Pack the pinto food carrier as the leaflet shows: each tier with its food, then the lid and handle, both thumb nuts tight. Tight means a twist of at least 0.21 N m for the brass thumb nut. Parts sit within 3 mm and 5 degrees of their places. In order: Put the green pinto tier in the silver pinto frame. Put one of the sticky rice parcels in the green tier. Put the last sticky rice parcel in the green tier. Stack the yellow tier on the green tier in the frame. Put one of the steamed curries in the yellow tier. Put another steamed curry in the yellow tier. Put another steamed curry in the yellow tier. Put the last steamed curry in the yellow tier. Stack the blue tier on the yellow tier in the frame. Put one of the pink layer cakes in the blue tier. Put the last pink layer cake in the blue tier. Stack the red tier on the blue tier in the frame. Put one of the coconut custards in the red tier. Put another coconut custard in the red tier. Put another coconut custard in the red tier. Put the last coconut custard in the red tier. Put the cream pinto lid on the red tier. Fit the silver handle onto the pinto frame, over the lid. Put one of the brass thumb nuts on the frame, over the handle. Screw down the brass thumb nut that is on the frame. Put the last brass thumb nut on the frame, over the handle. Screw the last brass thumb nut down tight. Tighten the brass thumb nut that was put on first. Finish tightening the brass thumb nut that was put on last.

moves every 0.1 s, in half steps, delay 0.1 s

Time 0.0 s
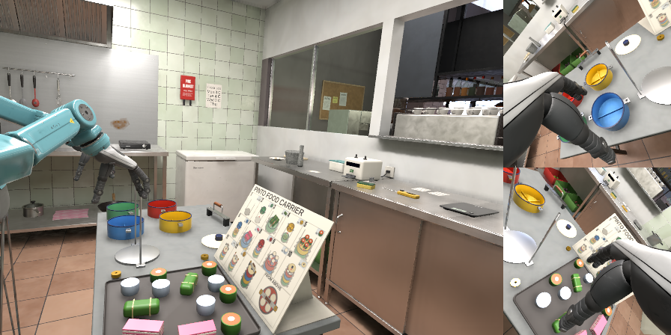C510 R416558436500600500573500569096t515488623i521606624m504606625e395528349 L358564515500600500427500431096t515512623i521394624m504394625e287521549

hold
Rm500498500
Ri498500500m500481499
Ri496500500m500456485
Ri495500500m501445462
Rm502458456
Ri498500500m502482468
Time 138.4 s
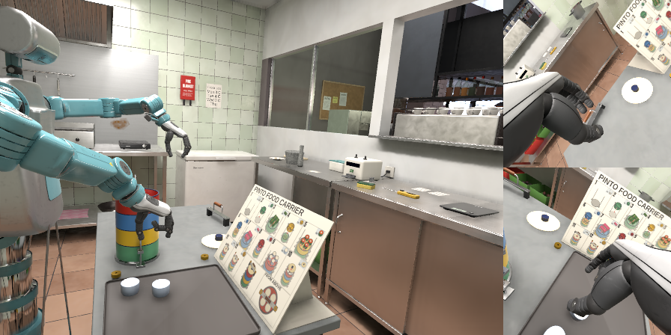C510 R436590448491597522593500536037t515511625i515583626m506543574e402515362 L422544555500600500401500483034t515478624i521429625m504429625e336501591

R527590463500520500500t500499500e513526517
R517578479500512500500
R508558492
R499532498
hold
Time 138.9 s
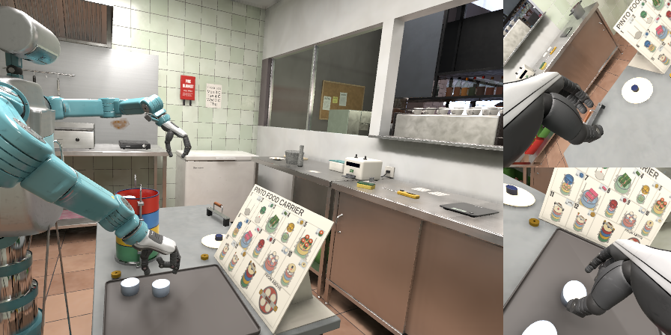C510 R443611439494597524598500521038t515510625i515583626m506543574e404522366 L422544555500600500401500483034t515478624i521429625m504429625e336501591

hold
R500500500
R500502500
R500514500t500504500i501496500
R500526500t500502500i500498500
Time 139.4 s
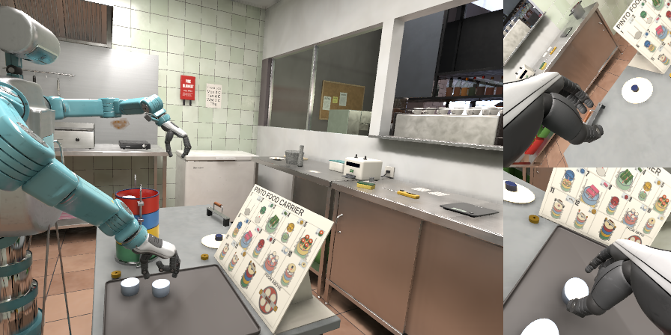C510 R442613439495597524598500521037t515511625i515582626m506543574e404523367 L422544555500600500401500483034t515478624i521429625m504429625e336501591

R500530500t500503500i500497500
R502528499t500501500i500498500
R500520500t500504500i500495500
R500508500t500504500i500495500
R500502500t500504500i500495500
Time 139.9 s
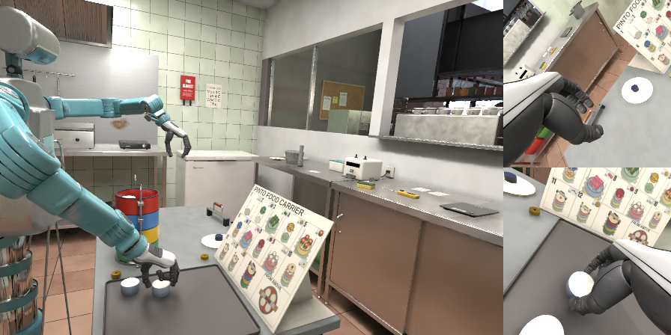C510 R443619439495597524598500521031t515514625i515577626m506543574e405526369 L422544555500600500401500483034t515478624i521429625m504429625e336501591

Rt500504500i500494500
Rt500502500i500497500
Rt500506499i501493499m500500498
Rt500511498i501490498m500500497
Rm500500497
Rt501512498i501489498m500500497
Rm500500497
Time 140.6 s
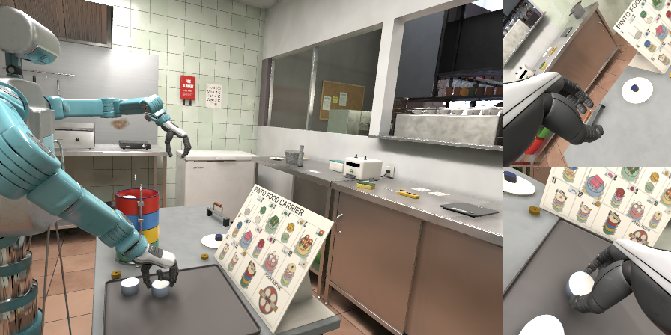C510 R443619439495597524598500521027t515517624i515574625m507543570e405527369 L422544555500600500401500483034t515478624i521429625m504429625e336501591

R500496500m500500497
R500476500m500500497
R500450500
R500422506500502500500m500500497
R499404513
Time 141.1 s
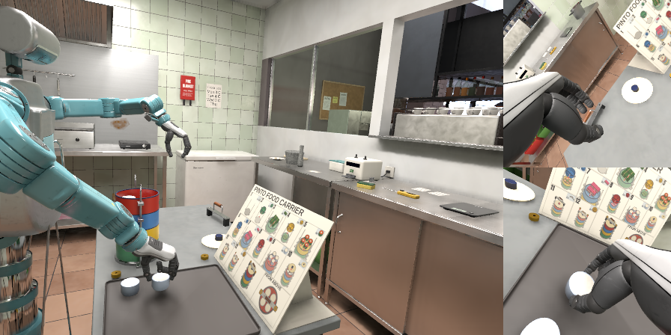C510 R442609440495597524598500520027t515517624i515574625m507543566e403522365 L422544555500600500401500483034t515478624i521429625m504429625e336501591

R496398522500504500500
R492402531500508500500m500501498
R489408544500510500500e515480510
R488412555500512500500e530484525
R487420566498514501500
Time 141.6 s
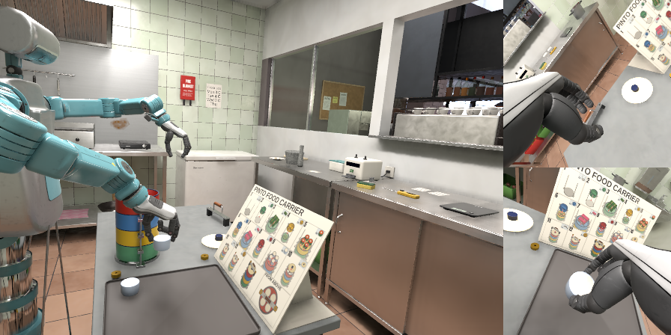C510 R440584449497597524599500513027t515517624i515574625m507544563e405515365 L422544555500600500401500483034t515478624i521429625m504429625e336501591

R484426571498516501500
R480432576500516500500
R474436578500518500500
R466440580500518500500e559490600
R462442579500518500500
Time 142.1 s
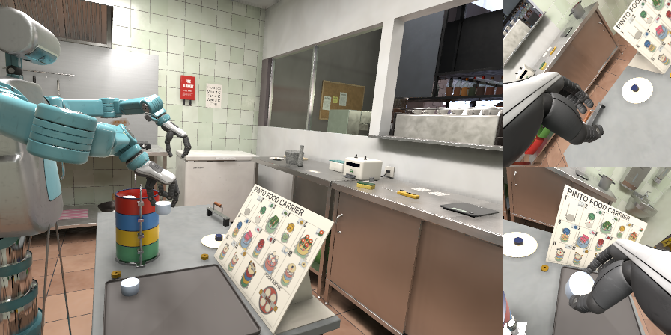C510 R435567467500597524600500499027t515517624i515574625m507544563e416515380 L422544555500600500401500483034t515478624i521429625m504429625e336501591

R455448579500518500500
R449452578500518500500e535486627
R445456579500518500500e525460634
R441460579498518501500e512436634
R438464575498518501500e495422632
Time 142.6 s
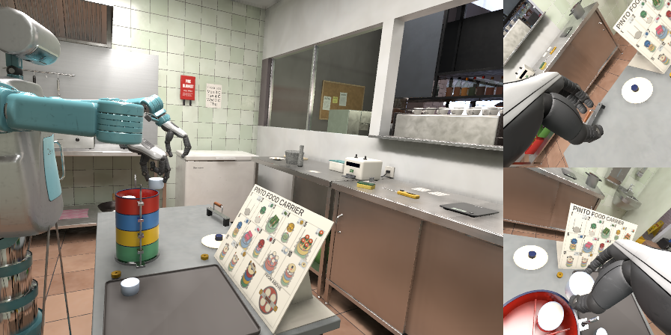C510 R422554488504597524598500482027t515517624i515574625m507544563e427510413 L422544555500600500401500483034t515478624i521429625m504429625e336501591

R437468571500518500500e480420624
R446474559500514500500e473432599
R460480542500510500500e472452572
R479490522501506502500e486474533
hold
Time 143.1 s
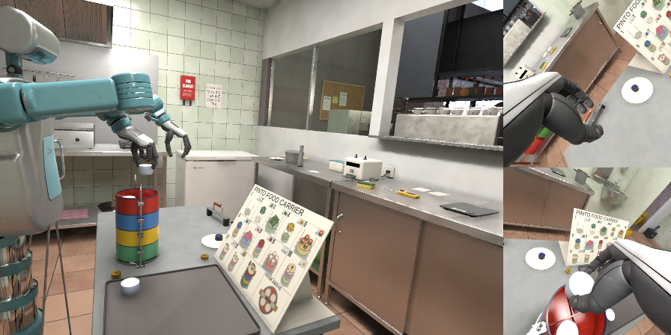C510 R409547503508597523595499469027t515517624i515574625m507544563e422492442 L422544555500600500401500483034t515478624i521429625m504429625e336501591

R500500500
hold
hold
hold
R501526502e499494504
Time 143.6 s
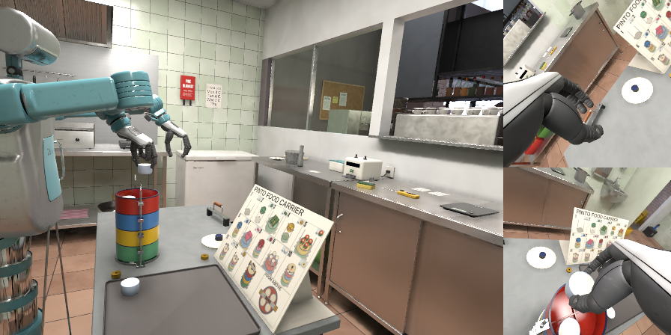C510 R408547503507597523595500469027t515517624i515574625m507544563e422491443 L422544555500600500401500483034t515478624i521429625m504429625e336501591

R502554501e495502512
R500576500e500526515
R500590500
R500588500e505564511
R500576500
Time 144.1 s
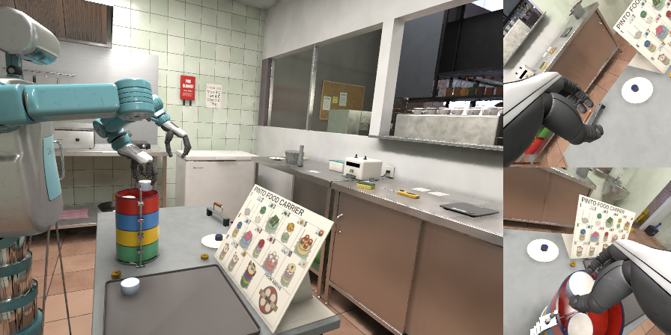C510 R408567504507597523595500469027t515517624i515574625m507544563e422499446 L422544555500600500401500483034t515478624i521429625m504429625e336501591

R498554501499500498500
R498534501t501508499i501491499
R500518500t500503500i500497500
R500508500t500499500i500501500
R500502500t500499500i500501500
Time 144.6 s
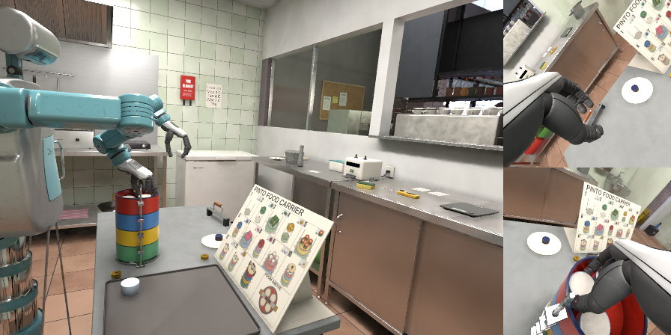C510 R408576504508597522595499469029t515516624i515575626m507544563e421506448 L422544555500600500401500483034t515478624i521429625m504429625e336501591

Rt500498500i500502500
Rt500498500i500502500
Rt500497500i500503500
Rt500499500i500503500m500500502
R500496500m500499506
R500472500m500500506
